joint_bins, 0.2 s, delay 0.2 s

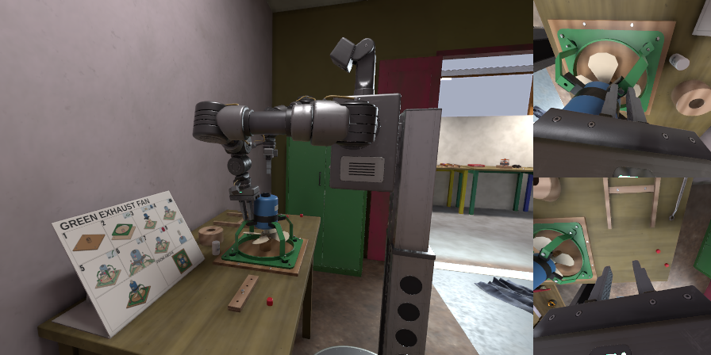R joints 121 39 -122 112 -71 18 -36, 496 -300 301, 0 0 -100, 27 -96 0, 36. L joints 92 13 -105 103 -69 5 83, 452 63 164, -11 -11 -99, 99 -13 -10, 16. Torso joints 795. Base. Camera 51 950 459, 34 -93 -14, -94 -34 0

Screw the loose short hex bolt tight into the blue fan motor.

129 128 128 128 127 129 128 84 127 130 131 130 127 127 213 37 126 128 128 128
